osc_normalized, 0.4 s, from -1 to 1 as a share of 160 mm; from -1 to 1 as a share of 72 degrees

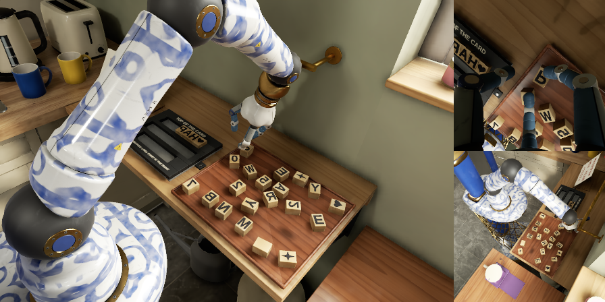R 571 75 66, -1 35 -94, 10 -93 -35, 48, tips 0 -32 146, 28 16 146, -28 16 146. Base. Camera 20 -359 605, 57 51 -65, 69 -72 4

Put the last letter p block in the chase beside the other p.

[0.004, -0.013, -0.009, 0.001, -0.006, 0.002, 0.33, 0.000, 0.000, 0.000, 0.000, 0.000, 0.000, 0.000, 0.000, 0.000, 0.000, 0.000, 0.000]
